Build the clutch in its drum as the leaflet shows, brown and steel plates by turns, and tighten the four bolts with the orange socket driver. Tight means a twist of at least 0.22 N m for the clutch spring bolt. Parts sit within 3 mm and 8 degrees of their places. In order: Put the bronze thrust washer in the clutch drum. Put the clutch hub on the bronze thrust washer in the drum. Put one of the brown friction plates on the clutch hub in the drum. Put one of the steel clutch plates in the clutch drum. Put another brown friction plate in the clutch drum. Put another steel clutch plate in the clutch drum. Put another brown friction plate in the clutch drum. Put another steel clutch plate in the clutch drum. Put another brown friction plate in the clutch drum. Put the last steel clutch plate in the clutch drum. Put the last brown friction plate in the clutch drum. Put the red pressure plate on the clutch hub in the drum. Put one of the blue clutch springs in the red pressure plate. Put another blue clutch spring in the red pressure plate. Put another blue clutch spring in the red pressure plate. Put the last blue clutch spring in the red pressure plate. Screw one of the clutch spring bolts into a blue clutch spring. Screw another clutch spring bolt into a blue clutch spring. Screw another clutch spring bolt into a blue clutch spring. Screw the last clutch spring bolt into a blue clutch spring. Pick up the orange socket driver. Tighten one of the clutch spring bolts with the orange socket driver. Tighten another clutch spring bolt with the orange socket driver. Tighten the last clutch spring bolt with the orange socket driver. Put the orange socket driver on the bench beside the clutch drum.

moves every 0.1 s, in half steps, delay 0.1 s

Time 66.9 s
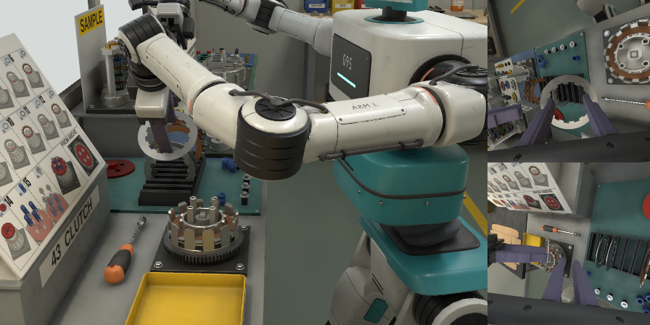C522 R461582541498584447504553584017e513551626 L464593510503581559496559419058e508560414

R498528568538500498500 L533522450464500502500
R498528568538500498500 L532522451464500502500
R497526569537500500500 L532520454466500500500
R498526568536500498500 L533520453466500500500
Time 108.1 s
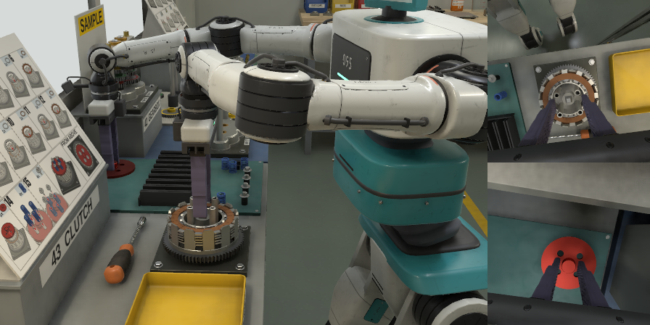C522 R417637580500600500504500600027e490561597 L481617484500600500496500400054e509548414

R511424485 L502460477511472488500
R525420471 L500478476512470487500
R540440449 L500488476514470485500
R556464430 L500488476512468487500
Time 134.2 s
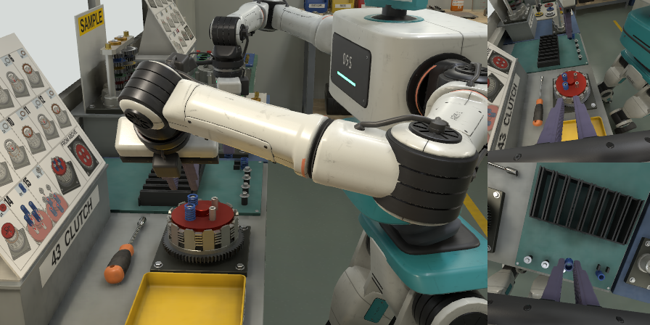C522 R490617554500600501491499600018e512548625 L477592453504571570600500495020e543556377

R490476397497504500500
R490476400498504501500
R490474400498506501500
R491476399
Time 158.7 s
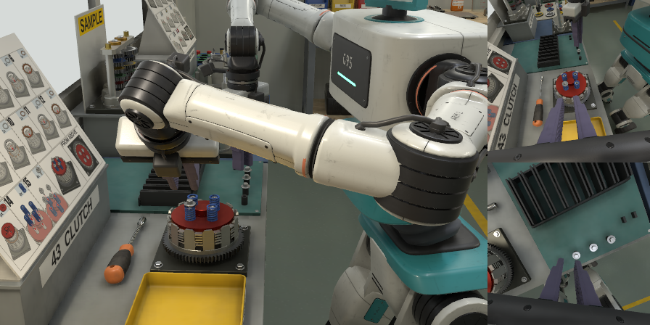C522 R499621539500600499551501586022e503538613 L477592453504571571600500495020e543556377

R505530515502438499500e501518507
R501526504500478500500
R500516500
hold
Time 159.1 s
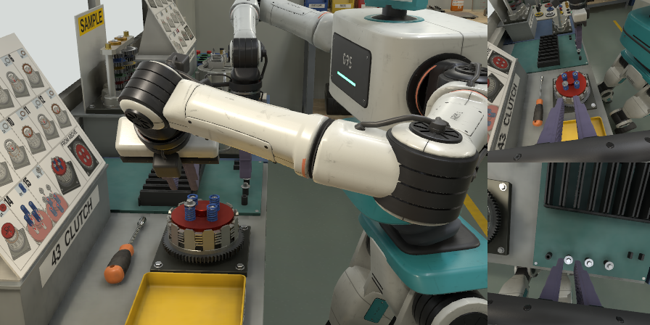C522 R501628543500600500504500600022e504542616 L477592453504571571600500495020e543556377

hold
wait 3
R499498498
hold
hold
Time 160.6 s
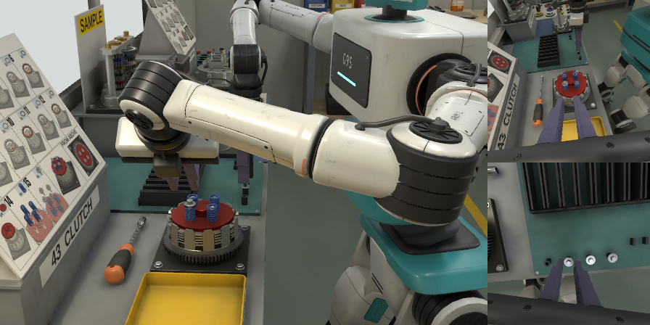C522 R501631543500600500531500595022e504544616 L477592453504571571600500495020e543556377

R500520500500508500500
R500514500
R500504500
hold
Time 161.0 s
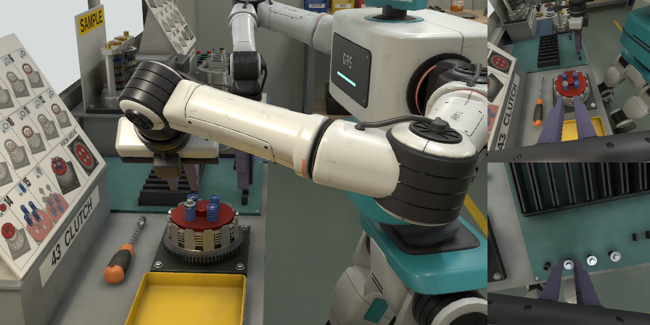C522 R501634543500600500536500593022e503546615 L477592453504571571600500495020e543556377

R500500500500500500485
R500500500
hold
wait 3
R500496500
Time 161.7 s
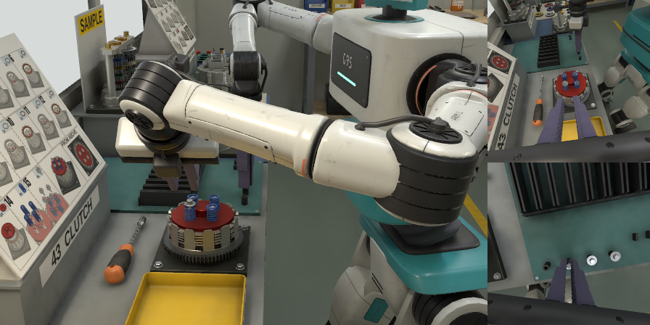C522 R501634543500600500536500593010e503546615 L477592453504571571600500495020e543556377

R500474500500500500496e507478502
R497448497500498500500e510472502
R490436482500488500500e501468489
R481438469502476499500
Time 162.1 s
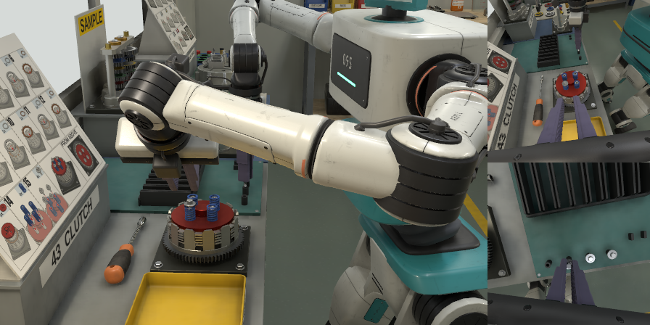C522 R500628543500600499536501593010e504542616 L477592453504571571600500495020e543556377

R475452459502470499500
R472468453500466500500
R471476451500464500500
R471478451500464500500
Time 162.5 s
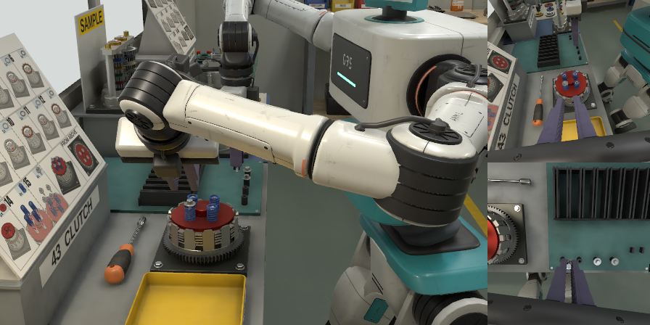C522 R495617534501600500515500599010e500536608 L477592453504571570600500495020e543556377

R471478451498466501500
R472478453498466501500
R472478453498466501500
R471478451500466500500e483488453
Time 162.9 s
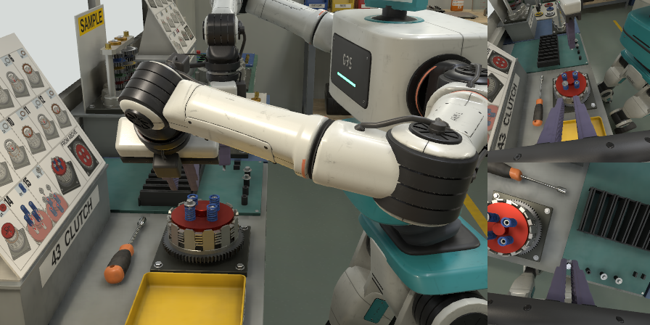C522 R489612524501600500488500599010e494535598 L477592453504571570600500495020e543556377

R471478451500464500500
R472478453498464501500
R475482453498466501500
R478486450498466501500
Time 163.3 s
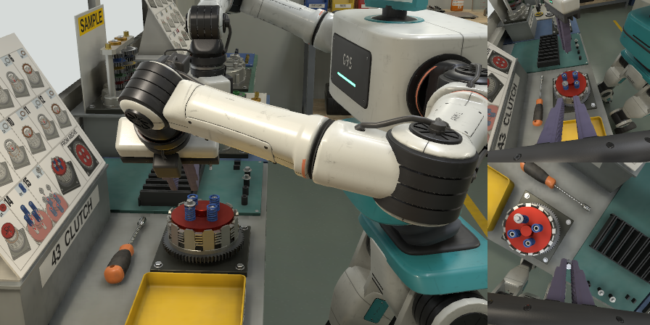C522 R482607513501600500461500592010e491533587 L477592453504571570600500495020e543556377

R481490448498466501500
R485492449501466502500
R488496450501464502500
R491500447498464501500
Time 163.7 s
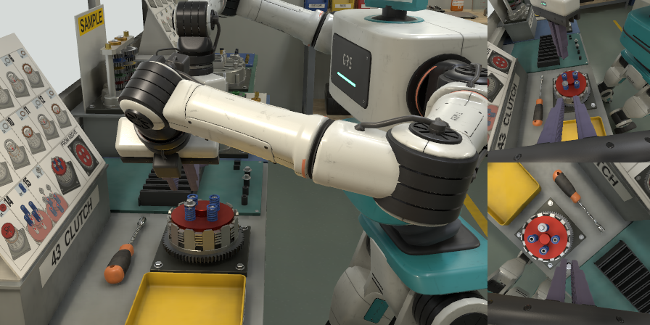C522 R478604502501600501439500579010e488534576 L477592453504571570600500495020e543556377

R494506450498468501500
R494510457498472501500e497504457
R496522471498482501500
R498530489498492501500
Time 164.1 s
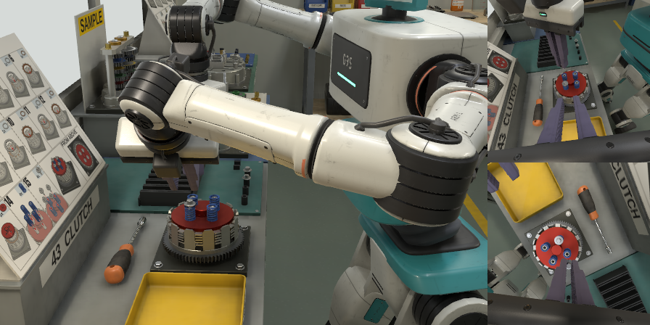C522 R476605491500600501421500561010e486535565 L477592453504571570600500495020e543556377

R499522498
hold
hold
R500502500
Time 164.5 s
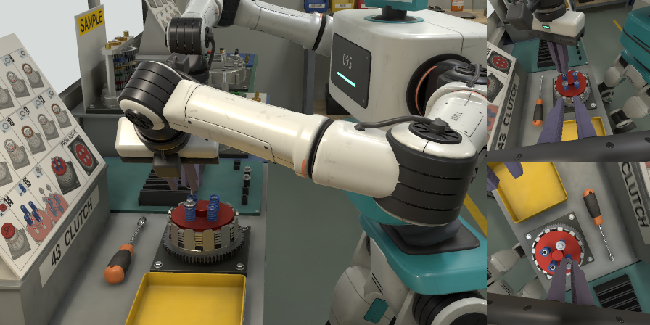C522 R476610490500600500419500558010e486537564 L477592453504571571600500495020e543556377

R500506500
R501510502
R503510500
R500510500
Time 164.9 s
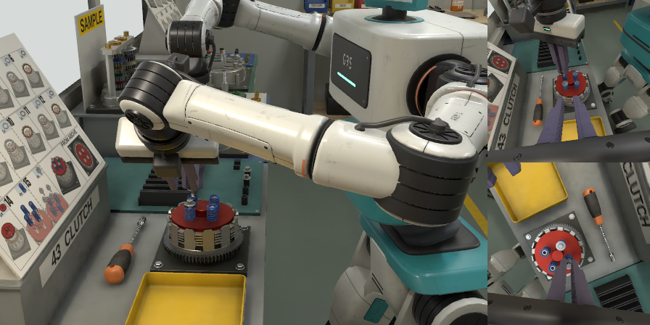C522 R476611490500600500419500558010e486538564 L477592453504571571600500495020e543556377

R500512500
R500510500
hold
hold
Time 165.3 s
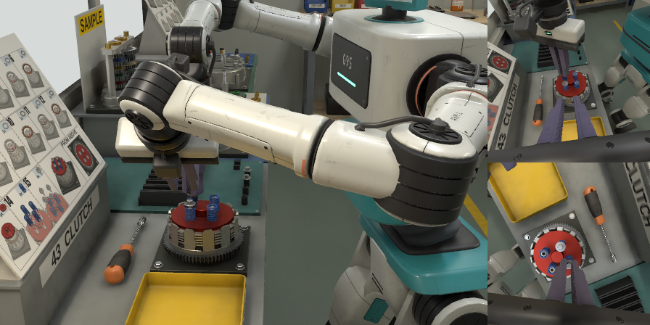C522 R476613490500600500419500558010e485539564 L477592453504571571600500495020e543556377

hold
R500500500500548500500
R500502500500598500500
R500502500500614500500e506480495
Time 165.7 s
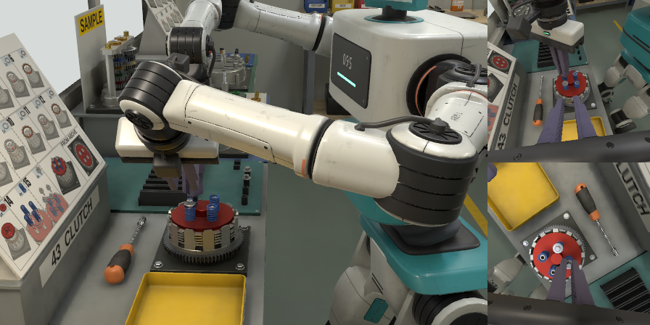C522 R476613490500600500436500577010e485539564 L477592453504571571600500495020e543556377

R502502499500614500500
R502502499500616500500
R500502500499616498500e506480495
R500502500499616498500
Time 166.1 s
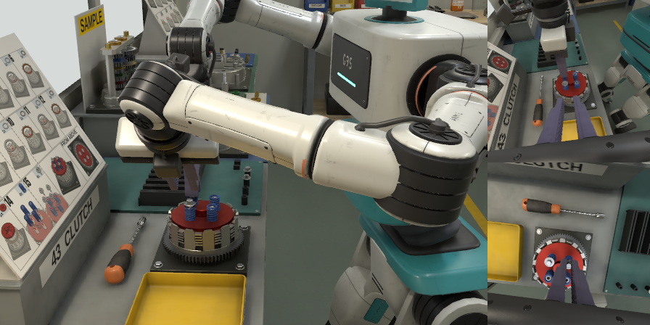C522 R476613489500600500518500598010e487535563 L477592453504571571600500495020e543556377

R500502500500616500500
R500502500500614500500
R500502500500614500500e512474492
R500502500500616500500
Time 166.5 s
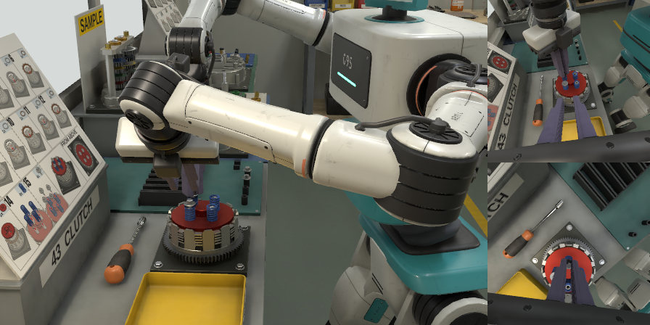C522 R476614489500600500587500549010e488530562 L477592453504571571600500495020e543556377

R500502500500616500500
R500502500500616500500
R500502500500616500500e515470487
R500502500500616500500
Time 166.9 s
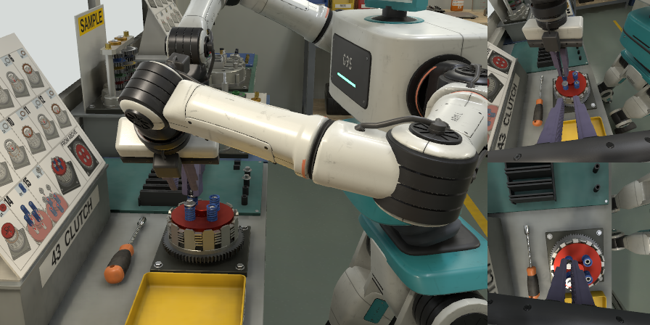C522 R476614489500600500593500463010e491525560 L477592453504571571600500495020e543556377

R500502500500614500500
R500502500500614500500
R500502500500616500500e523468480
R500502500500616500500
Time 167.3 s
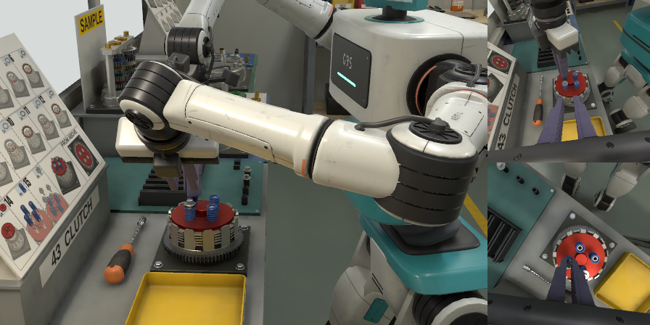C522 R476614489500600500531500405010e494519557 L477592453504571570600500495020e543556377

R500502500500616500500
R500502500500614500500
R502502499500614500500
R502502499503616500500e515486481
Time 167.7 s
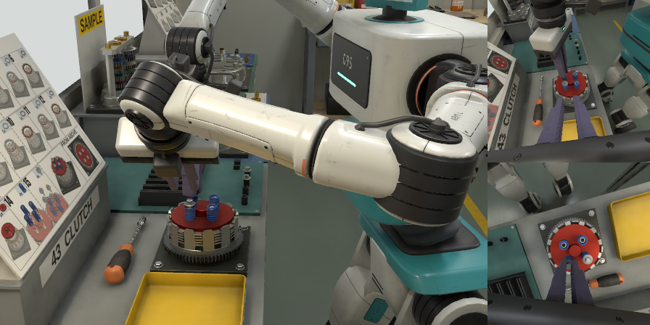C522 R476614490500600499446500416010e500512553 L477592453504571571600500495020e543556377

R500502500503612500500e505496493
R500502500500592500500
R500502500500568500500
R502502499500542500500
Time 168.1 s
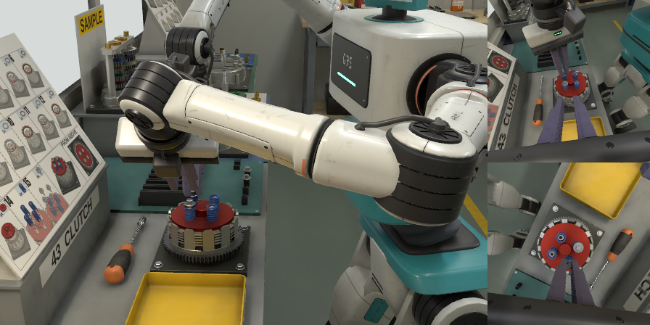C522 R476614490500600500403500476009e502509550 L477592453504571570600500495020e543556377

R500502500500524500510
R500502500500512500500
hold
hold
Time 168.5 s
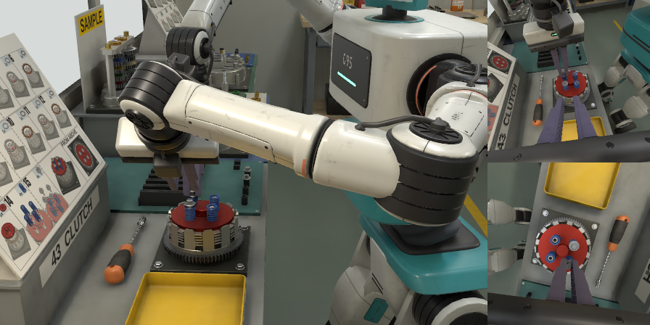C522 R476614490500600500400500494009e504508548 L477592453504571571600500495020e543556377

hold
hold
R503500500500490500500
R507490508500452500500
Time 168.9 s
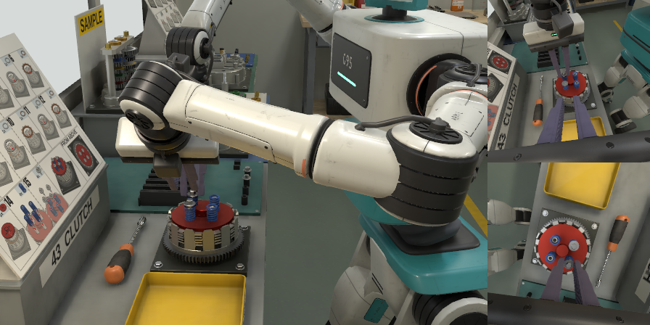C522 R476614490500600500400500493019e504508548 L477592453504571571600500495020e543556377

R513480518500412500500
R519478528500394500500
R526484536500390500500
R532490546500390500500
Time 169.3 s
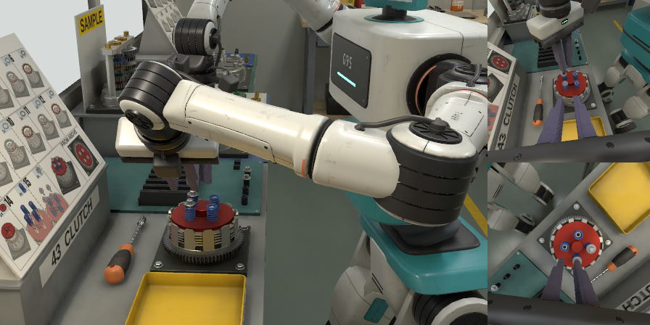C522 R480610494500600500425500433019e502508556 L477592453504571571600500495020e543556377

R537496555502390499500
R534502561502392499500
R528508563500392500500
R525510566500392500500
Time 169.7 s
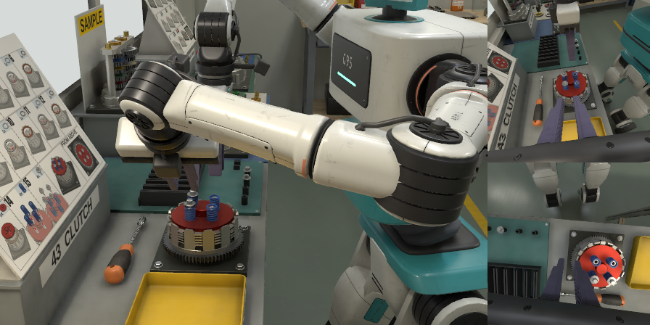C522 R487610507499600500500500400019e500511572 L477592453504571571600500495020e543556377

R525512566502392499500
R522514565502390499500e502532572
R518516566502390499500e508532570
R518516566502392499500e512536572
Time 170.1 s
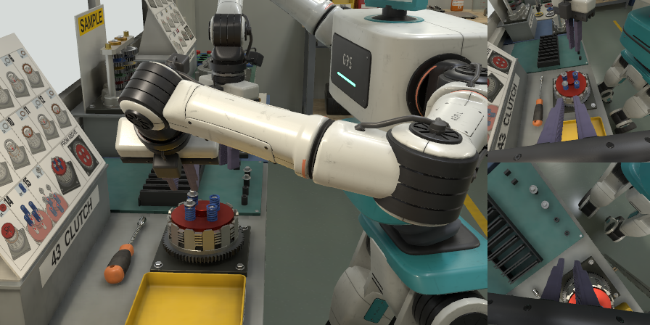C522 R492612521499600499574500433019e499518589 L477592453504571571600500495020e543556377

R517516568502392499500e515538572
R515516566500390500500e522538571
R517516565500390500500e528540569
R518516566503392500500e532542567
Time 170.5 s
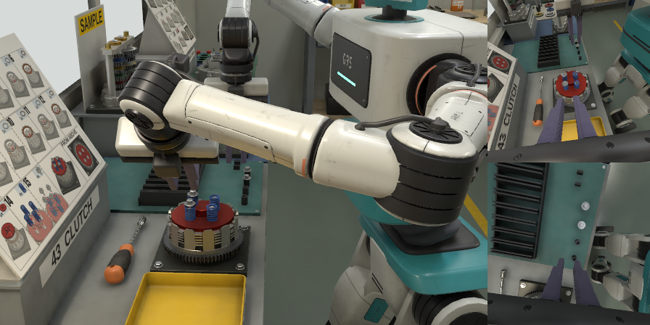C522 R496616536500600499600500510019e503526606 L477592453504571571600500495020e543556377

R515518566503392500500e538542568
R514522562502390499500e539540557
R513526552502390499500e535538546
R510528539501390502500e526532530
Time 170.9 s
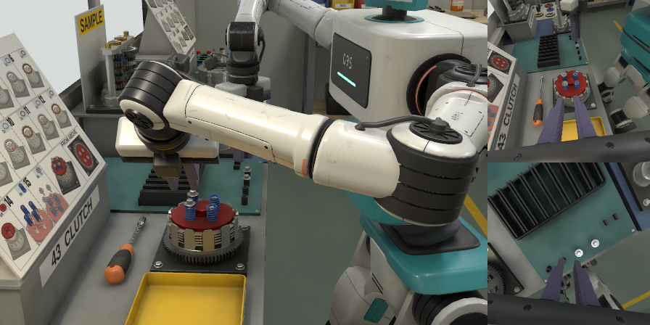C522 R500620550500600499560500580019e512536621 L477592453504571571600500495020e543556377

R506530529501398502500e518524521
R503530516503438500500e504516510
R502526506502478499500
R500516500
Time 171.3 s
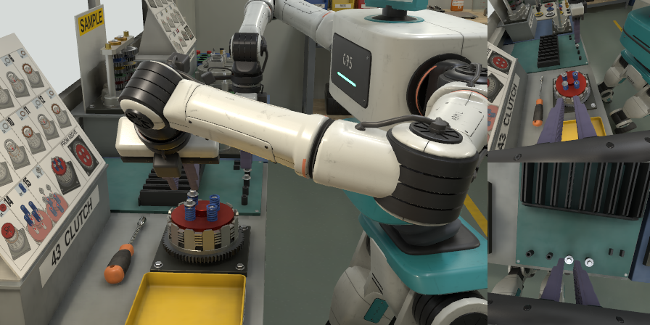C522 R501627555500600500505500600019e516542626 L477592453504571571600500495020e543556377

hold
hold
hold
R501512502
R501522502
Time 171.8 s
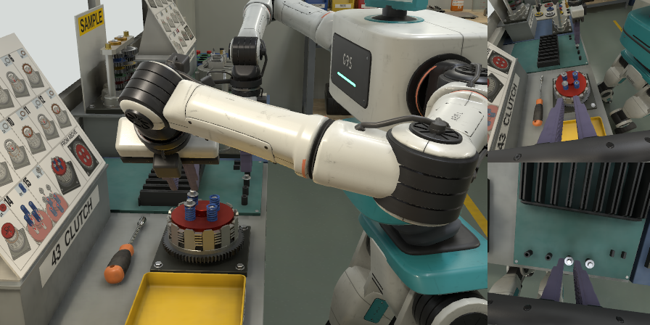C522 R501628555501600500504500600019e516543626 L477592453504571571600500495020e543556377

R501524502
R500520500
R500512500
hold
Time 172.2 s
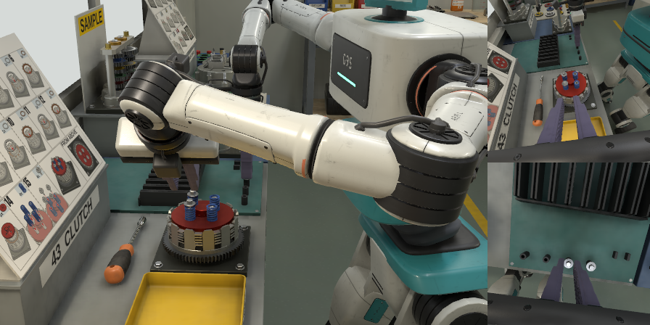C522 R501633555501600500504500600019e515544626 L477592453504571571600500495020e543556377

hold
R500500500500500500487
hold
hold
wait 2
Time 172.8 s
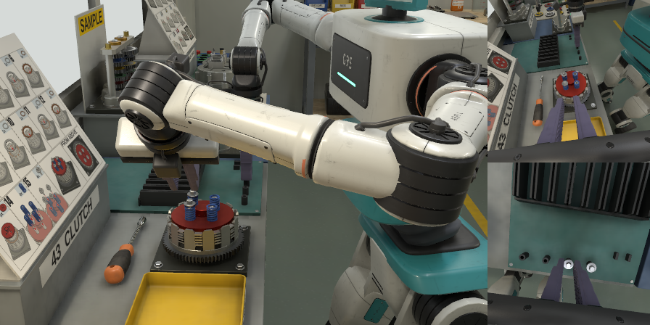C522 R501634555501600500504500600016e514545626 L477592453504571571600500495020e543556377

hold
R500496500
R500472500500500500497
R499448496
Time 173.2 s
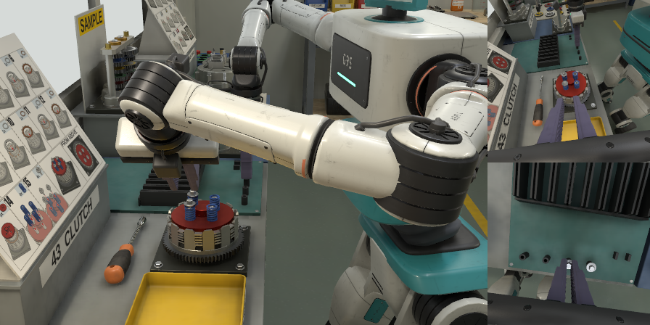C522 R501632555501600500505500600009e514545626 L477592453504571571600500495020e543556377

R492434473500490500500
R484434448500480500500
R475446426500474500500
R472462413500470500500
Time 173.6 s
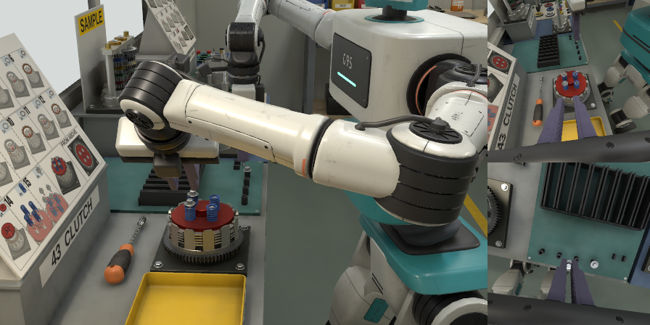C522 R499619547500600500495500600009e512538622 L477592453504571570600500495020e543556377

R472468407500468500500
R471468406500468500500
R471468406499468498500e459474411
R471468406497466500500
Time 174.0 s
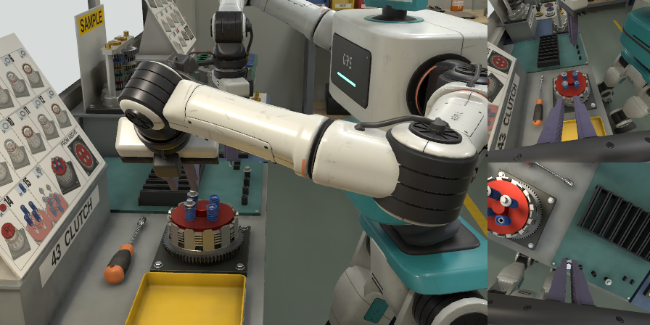C522 R492611527501600501470499596009e499530602 L477592453504571570600500495020e543556377

R472470407498466501500
R477476409498466501500
R484484408498466501500
R491490410498466501500e486498414
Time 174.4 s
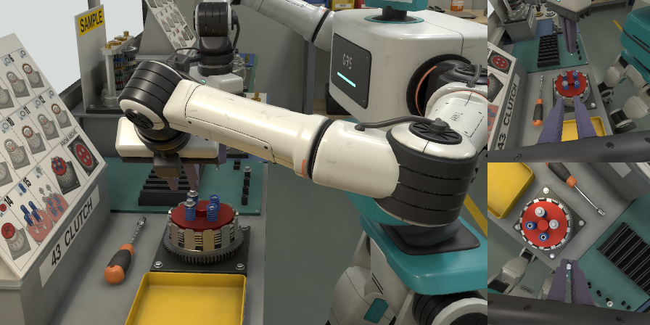C522 R486605506501600501447500585009e492528582 L477592453504571570600500495020e543556377

R496496413498464501500e492500417
R499502416498464501500e494508423
R500506421498468501500
R501510431498472501500
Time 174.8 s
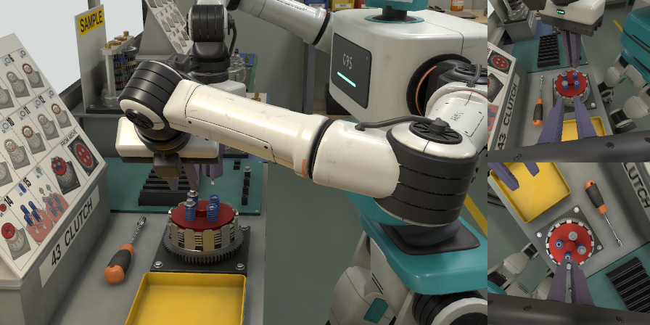C522 R486605487500600501426500567009e489528563 L477592453504571570600500495020e543556377

R500522455498482501500
R498532483498492501500
R497522497
R500506500
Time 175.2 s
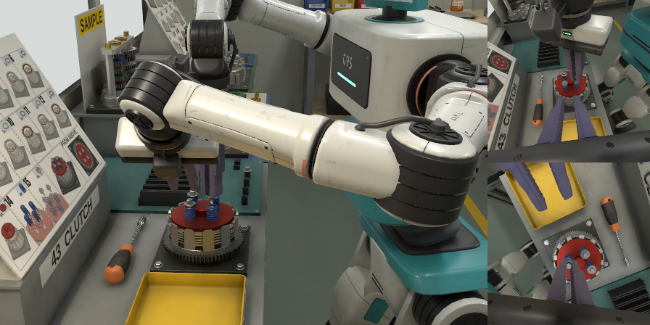C522 R486610479500600501418500558009e488533553 L477592453504571570600500495020e543556377

hold
R500500500
hold
R500504500
R501510502
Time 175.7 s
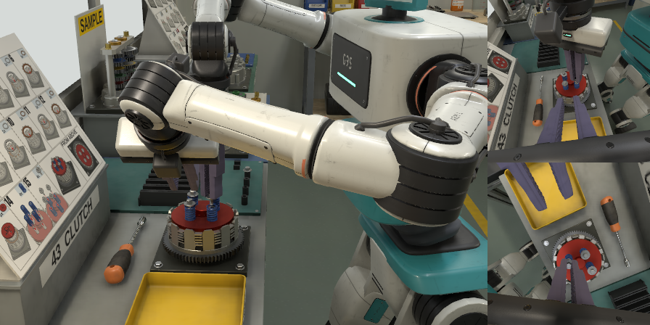C522 R486610479500600501419500558009e488533553 L477592453504571571600500495020e543556377

R501512502
R498512501
R500512500
R500508500
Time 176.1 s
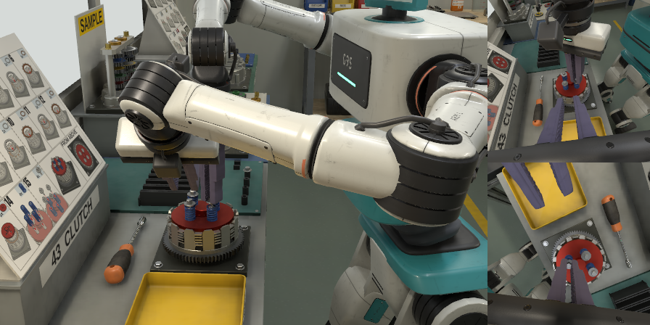C522 R486612479500600500419500558009e488534553 L477592453504571571600500495020e543556377

hold
hold
R500500500500548500500
R500502500500596500500e509478498
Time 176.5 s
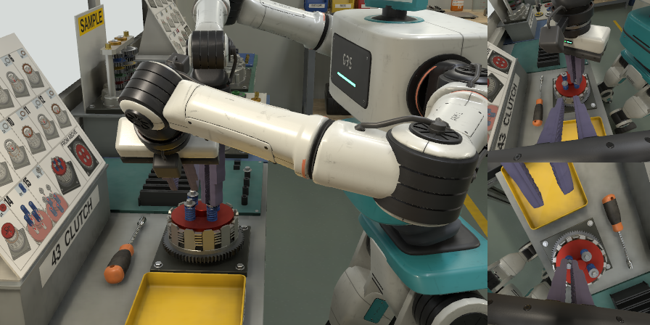C522 R486613479500600501422500562009e488535553 L477592453504571571600500495020e543556377

R500502500500612500500
R500502500500614500500
R498502501498614501500
R498502501498614501500e512472495
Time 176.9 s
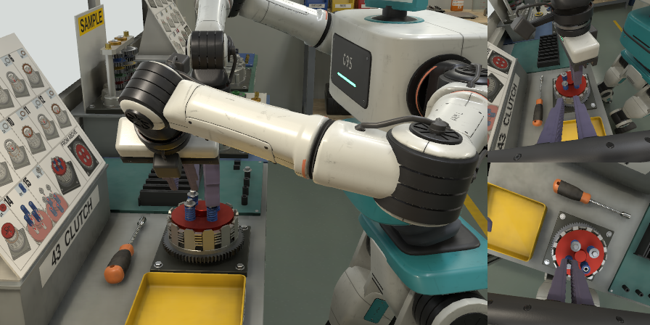C522 R486613479500600500495500600009e489530552 L477592453504571571600500495020e543556377

R498502501500614500500
R500502500500614500500
R500502500500612500500e519470489
R500502500500612500500
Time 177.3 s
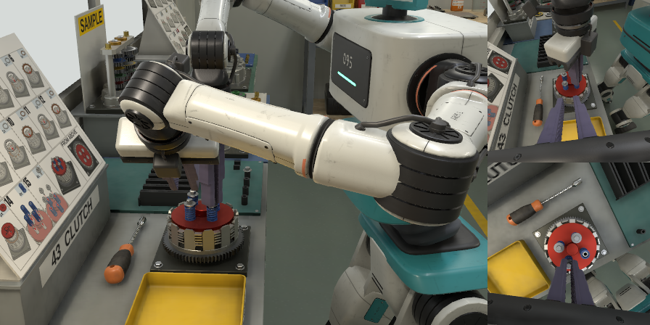C522 R486613479500600500573500568009e492524551 L477592453504571571600500495020e543556377

R498502501500614500500
R498502501500614500500e522470486
R500502500500614500500
R500502500500612500500
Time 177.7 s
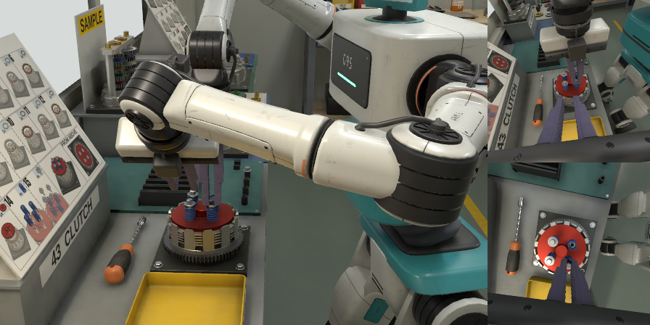C522 R486613479500600500599500489009e497518548 L477592453504571571600500495020e543556377

R498502501500612500500
R498502501500614500500e533468474
R500502500501614502500
R498502501501612502500e520486483
